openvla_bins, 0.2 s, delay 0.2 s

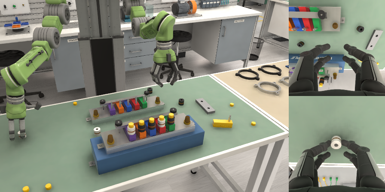R -516 151 1004, -18 89 43, 44 46 -77, 22, tips 18 -20 147, 18 18 147, -18 27 147, -18 -27 146. L 90 -63 1092, 5 91 40, 93 -18 31, 34, tips 19 25 147, 18 -25 147, -18 -25 146, -18 25 147. Base. Camera 680, 0 -85 -52

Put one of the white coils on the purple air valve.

155 113 130 128 124 125 14 128 128 128 128 128 128 128 128 128 128 128 128 128 128 129 128 128 128 69 128 128 128 128 128 128 128 128 128 128 128 128 128 128 128
